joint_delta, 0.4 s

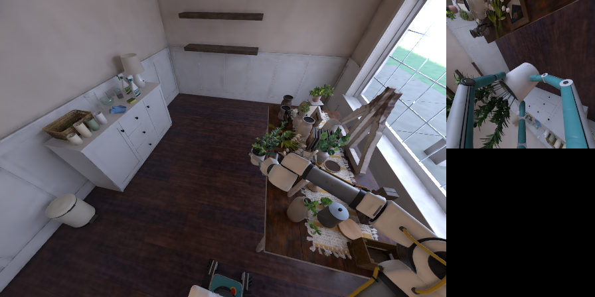R joints 143 36 -122 106 -97 44 119, 657 -23 1218, 76 27 -59, -57 71 -41, 72, tips 0 -46 203, 26 15 199, -43 30 203. Torso joints 338. Base. Camera 94 22 1863, 65 20 -73, 29 -96 0

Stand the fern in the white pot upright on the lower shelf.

R501503500502498499501485t500510499i500500500m511485499 B498516498
